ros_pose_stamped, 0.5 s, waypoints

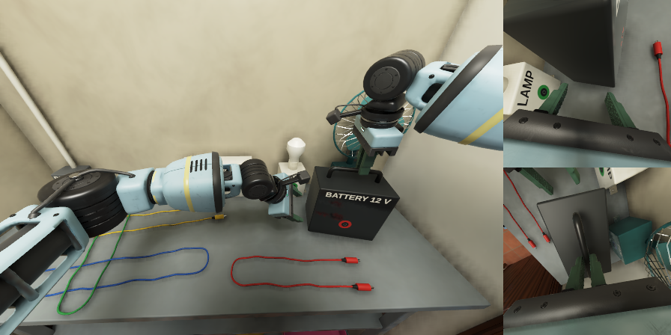R 603 -223 1060, 10 -14 -99, 99 -3 11, 12. L 596 -85 913, 36 -60 -71, -89 0 -45, 70. Base. Camera 217 11 1291, 83 10 -55, 12 -99 0
right_pose: {position: {x: 0.6026, y: -0.2231, z: 1.0603}, orientation: {x: 0.718, y: 0.690, z: -0.009, w: 0.085}}
right_gripper: {position: 0.0120}
left_pose: {position: {x: 0.5956, y: -0.0848, z: 0.9130}, orientation: {x: 0.601, y: -0.703, z: 0.375, w: 0.064}}
left_gripper: {position: 0.0700}
base: {forward: 0.0000, left: 0.0000, turn_left: 0.000}

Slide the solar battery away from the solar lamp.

right_pose: {position: {x: 0.6026, y: -0.2232, z: 1.0603}, orientation: {x: 0.711, y: 0.697, z: -0.009, w: 0.085}}
right_gripper: {position: 0.0278}
left_pose: {position: {x: 0.5999, y: -0.0839, z: 0.9106}, orientation: {x: 0.590, y: -0.718, z: 0.359, w: 0.084}}
left_gripper: {position: 0.1100}
base: {forward: 0.0001, left: -0.0001, turn_left: 0.000}
